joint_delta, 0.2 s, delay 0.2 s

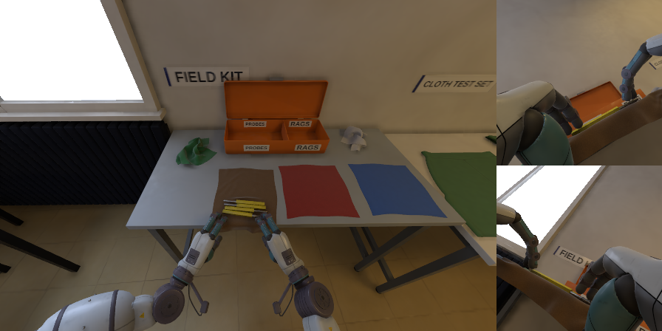R joints -8 3 -6 120 -69 21 69, 496 -55 807, 78 38 -50, 45 22 87, 68, tips 21 13 153, 30 102 154, 6 102 154. L joints 28 56 -66 121 -92 -49 124, 498 104 805, 78 -37 -50, -46 20 -86, 69, tips 21 -13 153, 30 -102 155, 6 -102 154. Torso joints 482. Base. Head 0 45. Camera 196 0 1447, 71 0 -71, 0 -100 0

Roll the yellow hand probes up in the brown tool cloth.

R526535477488532462490501t500500500i500500500m500499500 L513493505488511513503501t500500500i500500500m500500500 B500500500
